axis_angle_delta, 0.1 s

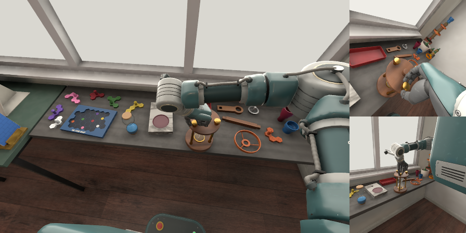R 464 -7 199, 1 1 -100, 50 -86 -1, 21, tips 16 27 125, 24 63 126, 6 63 126, -10 40 66, -21 39 59. Base. Camera 127 11 672, 59 11 -80, 18 -98 0

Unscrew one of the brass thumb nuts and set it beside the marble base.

position: 0.0 0.0 0.0; rotation: -0.02 0.00 1.00 22.0; gripper: 0.5; thumb: 0.0 1.0 -0.3; index: -0.1 -0.4 -0.2; middle: 0.0 -0.3 -0.2; ring: 0.0 0.0 -0.3; little: 0.0 0.1 -0.2
base: 0.0 0.0 0.0
